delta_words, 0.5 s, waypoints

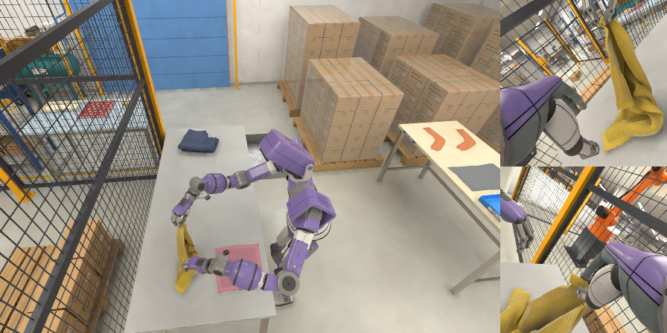R -352 1136 796, -20 94 -27, -57 -33 -75, 0, tips 17 45 121, 21 60 125, 3 60 126, -12 54 122. L -256 1227 597, -24 97 8, 91 26 -33, 59, tips 15 -10 124, 21 -84 125, 4 -84 125, -13 -85 122. Base. Camera 2262, 0 68 74, 100 -1 0

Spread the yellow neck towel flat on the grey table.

R right 2 up 88 away 15 tipnear 7 cw 5 tipleft 6 close 1t502521490i499480492m501489495r500499500 L up 1 open 1t500500500i500500500m500500500r500501500
